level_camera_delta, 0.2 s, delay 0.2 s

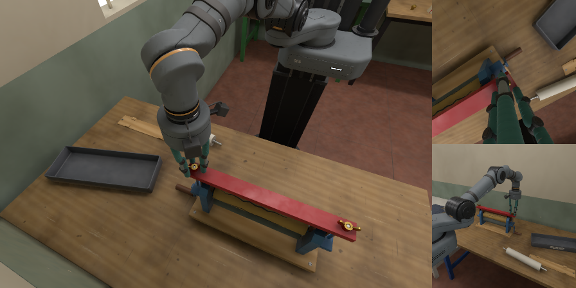R -69 464 278, -1 100 0, -97 -1 23, 35. Base. Camera 690, -2 80 60, 100 2 0

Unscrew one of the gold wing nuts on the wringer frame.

R501500500500500500522 B500500500
